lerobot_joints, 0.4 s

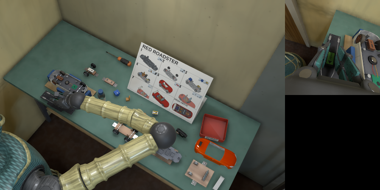R joints 102 40 72 133 80 26 12, 512 116 815, 4 77 -64, 100 -5 0, 26. Torso joints 459. Camera -39 -687 2355, 45 22 -87, 47 -88 1
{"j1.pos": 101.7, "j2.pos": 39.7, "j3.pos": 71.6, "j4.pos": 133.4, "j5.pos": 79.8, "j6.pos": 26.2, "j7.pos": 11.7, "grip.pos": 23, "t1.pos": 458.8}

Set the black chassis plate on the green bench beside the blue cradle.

{"j1.pos": 101.5, "j2.pos": 39.6, "j3.pos": 71.5, "j4.pos": 133.4, "j5.pos": 79.4, "j6.pos": 26.1, "j7.pos": 12.0, "grip.pos": 0, "t1.pos": 458.7}
